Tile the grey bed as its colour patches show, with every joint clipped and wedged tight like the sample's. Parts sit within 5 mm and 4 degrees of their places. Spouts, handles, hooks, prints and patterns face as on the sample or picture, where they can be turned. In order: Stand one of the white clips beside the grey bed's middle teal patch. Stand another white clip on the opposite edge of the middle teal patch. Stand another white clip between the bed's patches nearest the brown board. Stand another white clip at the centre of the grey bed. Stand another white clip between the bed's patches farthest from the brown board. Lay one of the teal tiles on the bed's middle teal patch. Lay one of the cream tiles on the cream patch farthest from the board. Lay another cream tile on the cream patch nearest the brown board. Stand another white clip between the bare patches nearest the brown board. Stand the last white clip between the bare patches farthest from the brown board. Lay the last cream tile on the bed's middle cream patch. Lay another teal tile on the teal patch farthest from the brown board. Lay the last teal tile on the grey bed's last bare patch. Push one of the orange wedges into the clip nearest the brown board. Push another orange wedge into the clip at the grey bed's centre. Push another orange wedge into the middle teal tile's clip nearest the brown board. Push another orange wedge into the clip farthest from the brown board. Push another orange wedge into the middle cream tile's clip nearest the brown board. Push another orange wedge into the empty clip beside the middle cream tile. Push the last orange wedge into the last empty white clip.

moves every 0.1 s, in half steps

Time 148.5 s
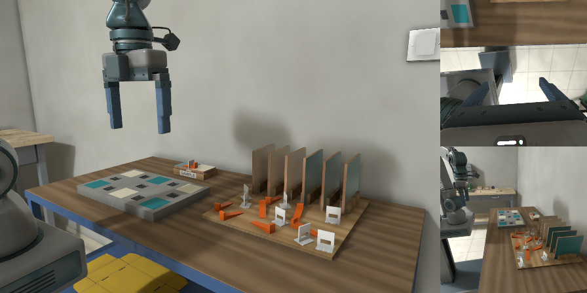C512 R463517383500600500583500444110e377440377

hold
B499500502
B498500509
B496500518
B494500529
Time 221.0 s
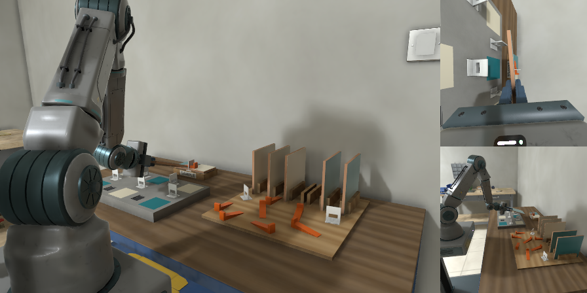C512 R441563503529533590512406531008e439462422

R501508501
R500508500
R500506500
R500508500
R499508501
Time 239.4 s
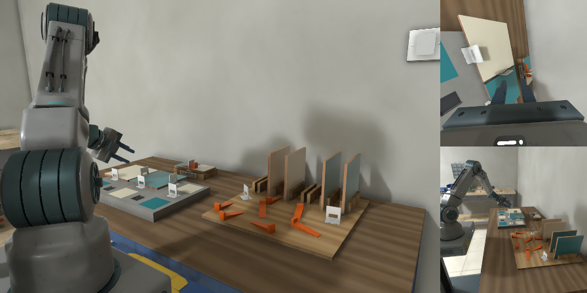C512 R420561518552557564544418537030e420467425

R608484484507522521500
R608486484507522521500
R609486483507522521500
R611486484507522521500
R608486484507522521500
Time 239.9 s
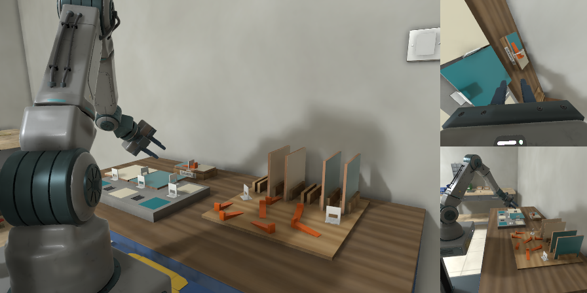C512 R449557514553563557565427521030e433459419

R608486484507522521500
R608486484507522518500
R608486484505522520500
R608486484507522521500
R609486483507522521500
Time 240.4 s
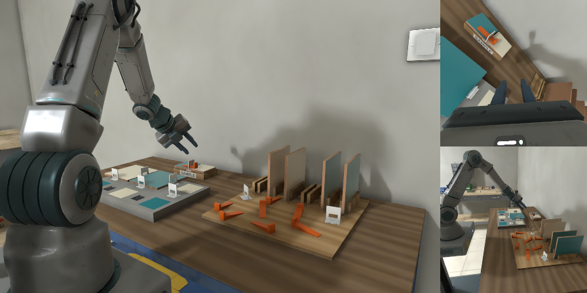C512 R477554510551570551580440502030e445456413

R608486484507522521500
R606484486508522520500e557500484
R605486484508522520500e562502484
R608486484507522521500
R606486486507522521500
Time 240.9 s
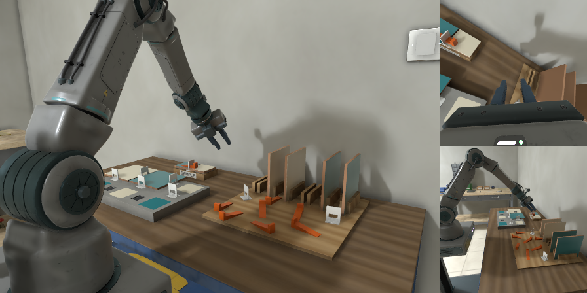C512 R506550505546576545588457481030e460456408

R606488486507522521500
R606488486507522521500
R608486484507522521500
R605486484507522518500
R605486484507522518500
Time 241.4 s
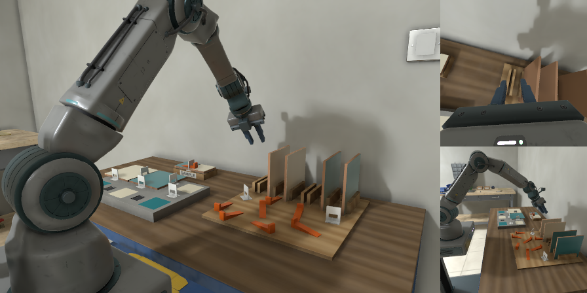C512 R534546501540582541589476460030e479461403

R605486487507522521500
R606488486507522521500
R599490487507520518500
R586496488507518516500
R569504491505514514500
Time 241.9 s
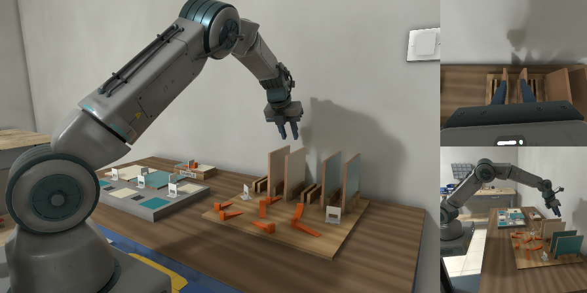C512 R560543498533586540582495443030e496473402

R554512492504510510500
R531514498503506506500
R513514499501504501500
R503510500
hold
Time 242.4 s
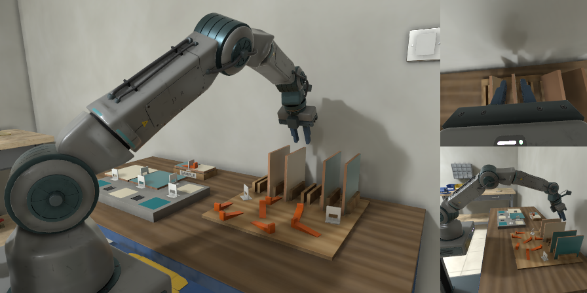C512 R568546497530587540579501438030e501479402

hold
R500498500
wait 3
R500508500
R500516500
R499524501e509510497
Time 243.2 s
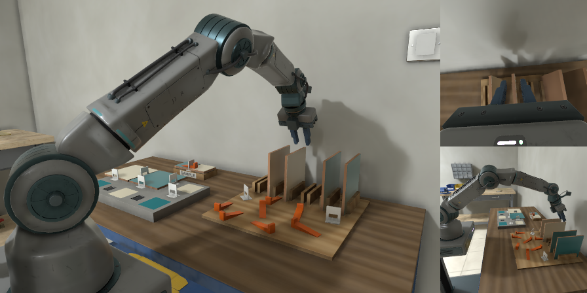C512 R568548497530587540579500439030e501480403

R499528501
R500532500
R500530500
R499522499
R501514499
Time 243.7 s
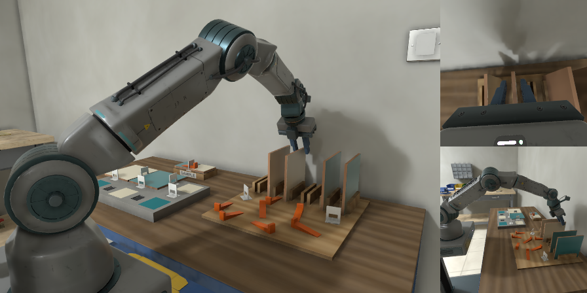C512 R568555497530587540579500439030e503482403

hold
R500502500
R499500499501500499470
hold
R500500500500500500500
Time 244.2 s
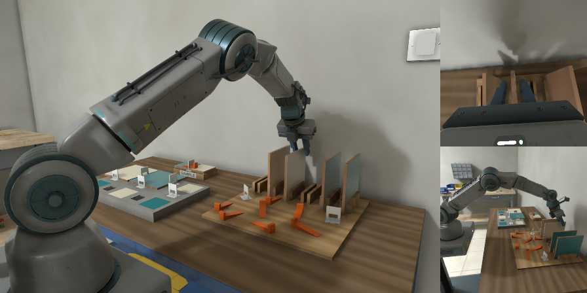C512 R568556497531586540579500439030e503482403

hold
hold
hold
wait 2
R500490500
R500478500
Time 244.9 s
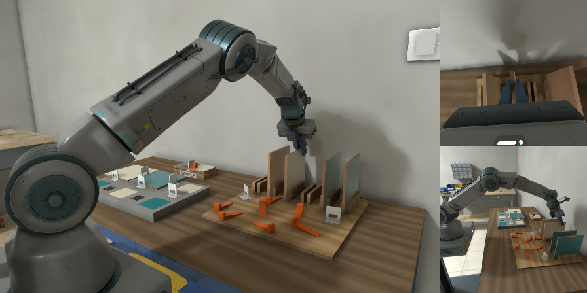C512 R568556497531586540579500439008e503482403

R497454497
R493440490
R481434474
R467442454
R450458434
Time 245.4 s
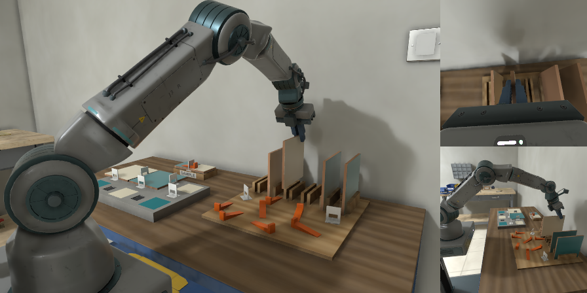C512 R564543492531586540579500439008e498473397

R442474423
R437484419
R437484419
R435484421500498500500
R430486426500494497500
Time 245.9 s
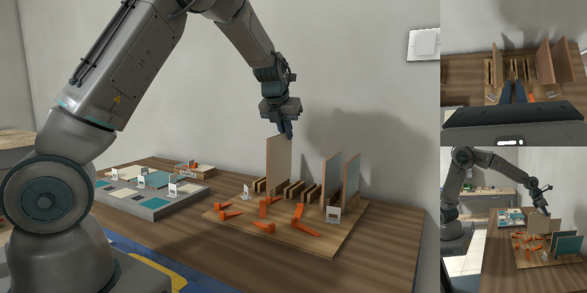C512 R548538472531586541579500439008e484454380

R420492438500488489500
R410498456500480480500
R403508483502470470500
R407514502502464465500
R432514510500470475500
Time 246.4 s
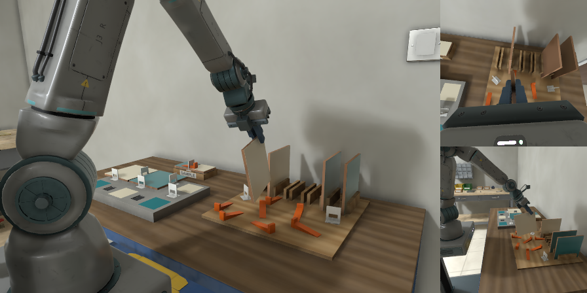C512 R527539462539578549587486454008e461443374

R460506511500482486500
R480506508500490492500
R481506510500490492500
R479504510500490492500
R480504508500492492500
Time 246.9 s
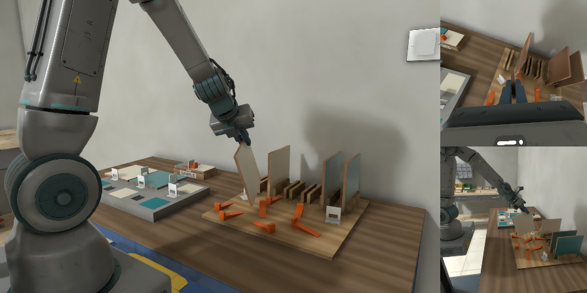C512 R517541466540572556591474468008e454442378

R479504507500492489500
R479502510500490489500e459500529
R480500508502490490500e467500521
R479502507500490489500e474502517
R463508517502482479500e470504521
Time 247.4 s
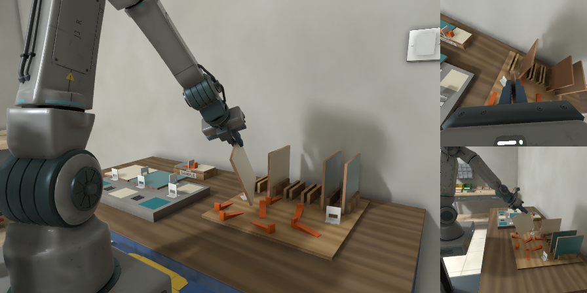C512 R512542468542567561591466476008e445442384

R439514529503470469500
R426518536503464463500
R413520540503458458500
R405522545505454453500
R399524548506452452500
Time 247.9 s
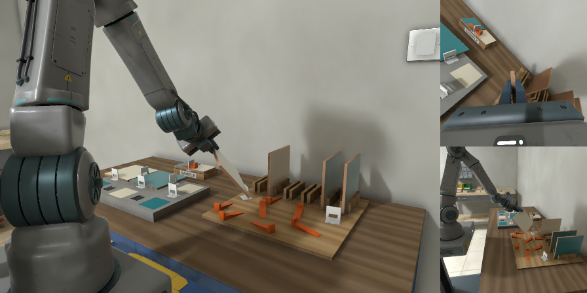C512 R492548478538550578577436503008e435446396

R399526548506450452500
R396526543505452453500
R398528535505454453500
R406528527505458459500
R423532519505466468500
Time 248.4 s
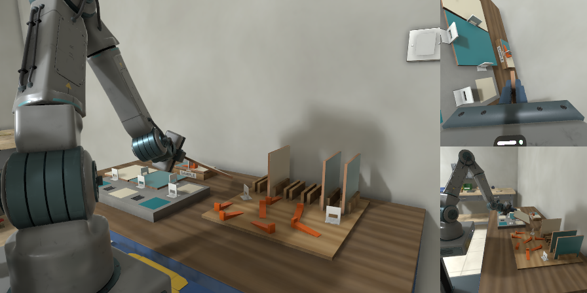C512 R467554488521534592542412524008e422456413

R443534513503474475500
R462532507503482480500
R480524503
R493516498501498496500
R499506499
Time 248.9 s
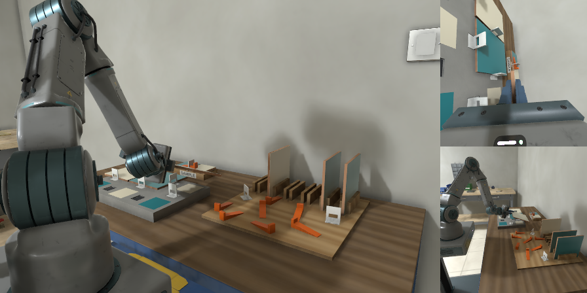C512 R456563490510530595522406527008e417465423

hold
R500498500503500497500
hold
hold
hold
hold
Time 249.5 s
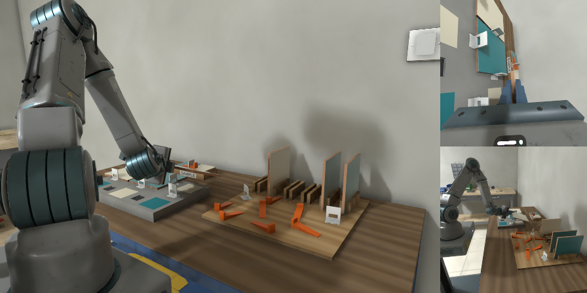C512 R456563490510529595522406527008e416466423

R500506500501498496500
R499514501
R499524504
R497528506500500497500
R497530503e487534527
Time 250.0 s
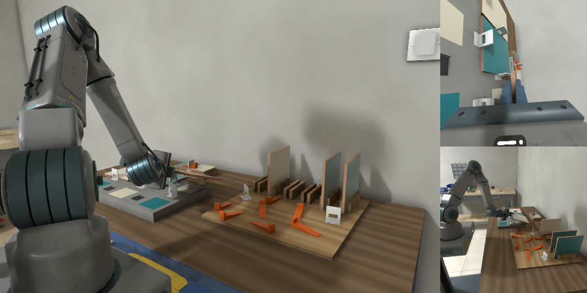C512 R455568491510529595520406527008e415471428

R499528501e488534525
R500524500e491530523
R500518500
R497512500
R496506501
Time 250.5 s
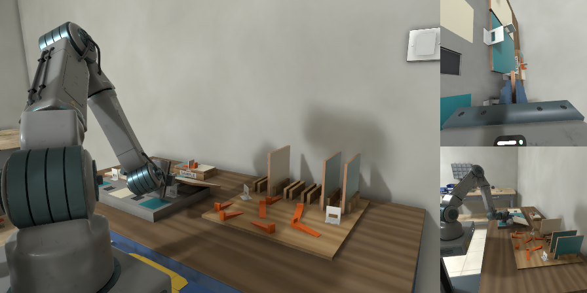C512 R455574492510529595520406527008e413477433

hold
R500498500
hold
hold
R500500500500500500530
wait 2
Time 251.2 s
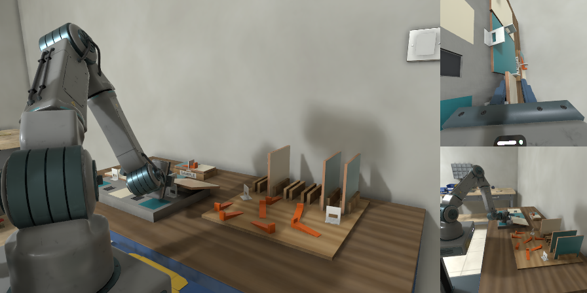C512 R455575492509529595520406527038e413477433

hold
R500500497
R501502496499500501500
R501504496493500504500
R502506493489500508500
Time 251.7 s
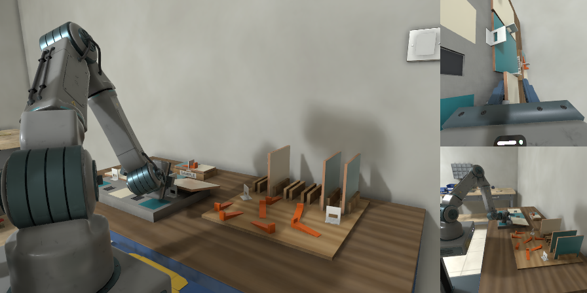C512 R455576491509533594522407530038e414477433

R500508492487500510500
R500508492489500508500
R500506492490500507500
R499504487494500506500
R499504484496500504500
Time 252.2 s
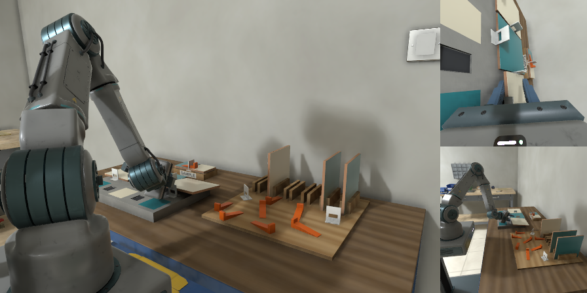C512 R455577489507540591528411537038e417473430

R499502484496500504500
R500500483493500504500
R500500483493500504500
R499500484494500506500
R497500489496500504500
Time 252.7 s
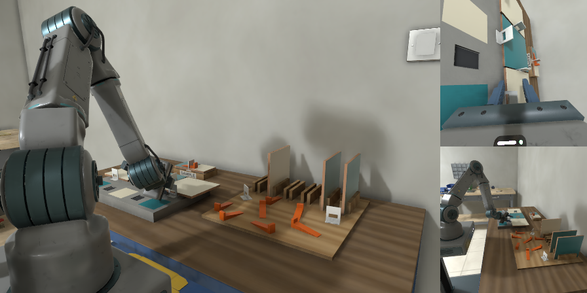C512 R454578485505546589532415542038e419470428

R499500493497500503500
R500500497
hold
hold
R500488500
R500474500
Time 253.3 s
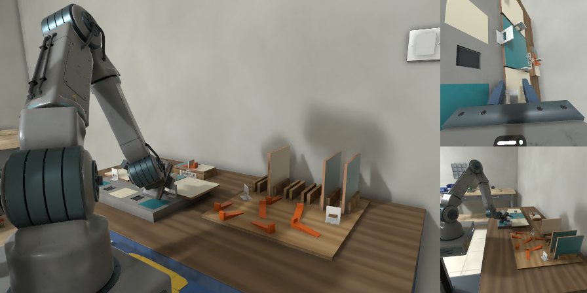C512 R454577484504547588532416543038e419468427

R500450500497502500500
R504434501494504503486
R517442500484514507500
R533464496473524510500
R538488493464528512500
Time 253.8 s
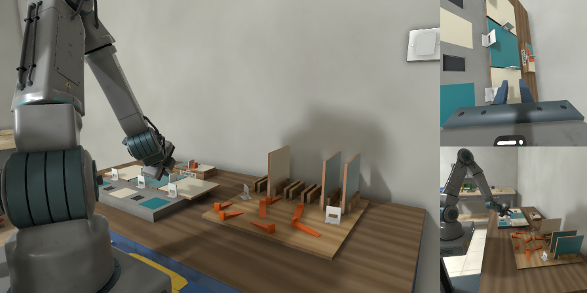C512 R458564484510556582540422548024e423453408

R544502491462530512500
R548510492460532514500
R545512492460532514500
R543512492463530511500
R541508493469526508500
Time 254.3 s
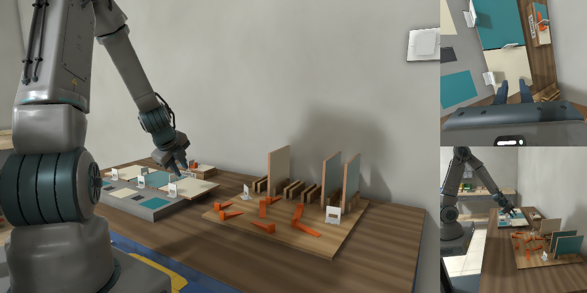C512 R469566482521582553563447557024e435448402

R541508493470526510500
R547508494466528511500
R552508494463532514500
R554510495462532515500
R558510494460532514500e540538550
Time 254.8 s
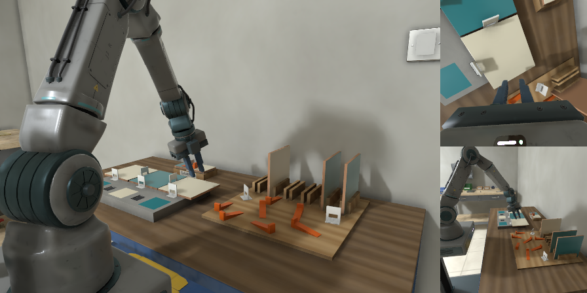C512 R482568481521596520582472550024e452453407

R567510494460532514500e539548557
R575508497462530512500
R589508500464528512500
R599508501470526510500
R596510504479518507500
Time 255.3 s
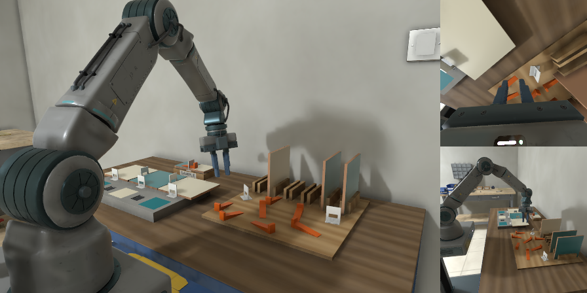C512 R503570481510598483595496531024e466468422

R585512504487510504500
R568516504
R549518505497502500500
R527516502
R513514502499502499500
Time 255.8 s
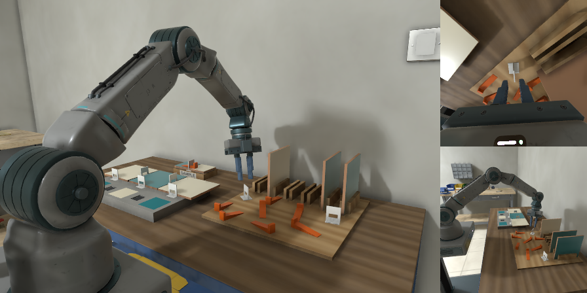C512 R519574482507597476596500526024e475480427

hold
R499502501500500500500
hold
hold
hold
R501510501500502500500
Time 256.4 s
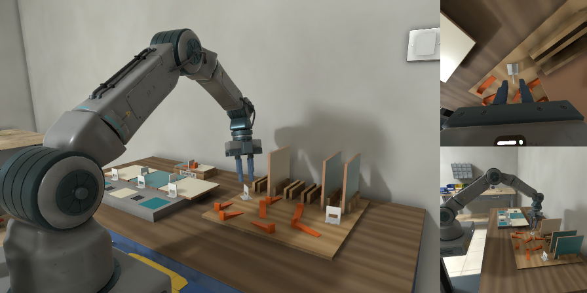C512 R519575482507597475597500526024e476481428

R504520501500504500500
R504530501
R501534501
R500528500
R500520500
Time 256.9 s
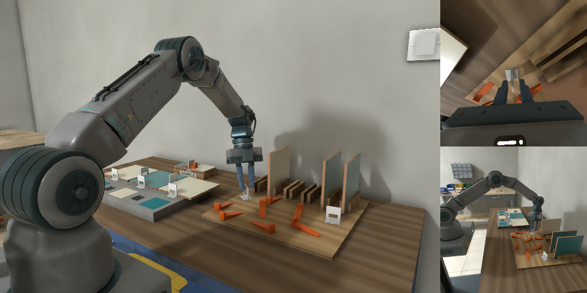C512 R520582482506597475597500524024e477484430

R500510500
hold
hold
R500500500500502500476
hold
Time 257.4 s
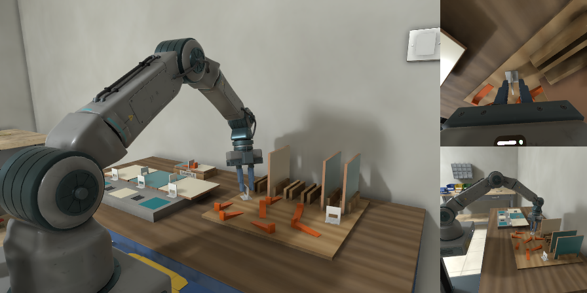C512 R520583482506597475597500524007e477485430

hold
hold
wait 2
R499490499
R497476497
R492460489
